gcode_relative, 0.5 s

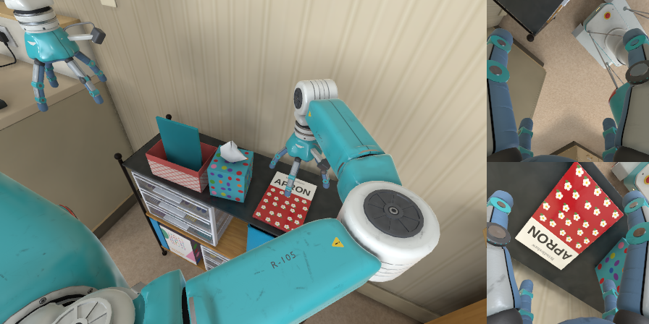R 531 -344 899, -6 -5 -100, 4 100 -5, 126, tips 0 -73 123, 72 0 123, 0 72 123, -72 0 123. L 360 153 1085, 0 0 -100, 0 -100 0, 126, tips 0 73 123, 73 0 123, 0 -73 123, -73 0 123. Camera 90 -397 1359, 64 31 -71, 45 -89 2

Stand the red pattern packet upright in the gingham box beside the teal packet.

T1 G91 G1 X59.6 Y27.2 Z-75.4 A-1.9 B2.2 C-1.8 S126.1
T2 G91 G1 X-12.1 Y20.7 Z12.1
